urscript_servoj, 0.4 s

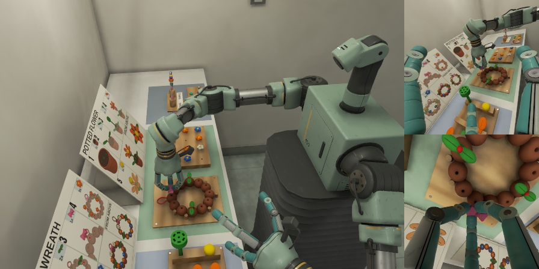R joints 85 8 -77 69 125 -124 13, 573 -18 79, 0 0 -100, 0 100 0, 10, tips 0 -11 146, 12 7 146, -12 7 146. L joints 12 52 31 124 -86 80 -125, 407 291 294, 52 -85 -7, -82 -52 23, 142, tips 0 82 147, 71 -41 147, -71 -41 147. Torso joints 252. Base. Camera 515 683 871, -6 -77 -63, -100 9 -1
servoj([1.4922, 0.1483, -1.3452, 1.2098, 2.1740, -2.1620, 0.2203]) # right
rq_move(237) # right
set_thumb([0.000, -0.011, 0.146]) # right
set_index([0.012, 0.007, 0.146]) # right
set_middle([-0.012, 0.007, 0.146]) # right
servoj([0.2090, 0.9030, 0.5399, 2.1599, -1.4957, 1.3986, -2.1751]) # left
rq_move(0) # left
set_thumb([0.000, 0.082, 0.147]) # left
set_index([0.071, -0.041, 0.147]) # left
set_middle([-0.071, -0.041, 0.147]) # left
set_torso([0.252])
set_base([0.000, 0.000, 0.0000])

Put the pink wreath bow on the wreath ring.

servoj([1.4636, 0.1503, -1.3427, 1.2110, 2.1377, -2.1432, 0.2040]) # right
rq_move(255) # right
set_thumb([0.000, -0.005, 0.144]) # right
set_index([0.003, 0.002, 0.141]) # right
set_middle([-0.004, 0.002, 0.142]) # right
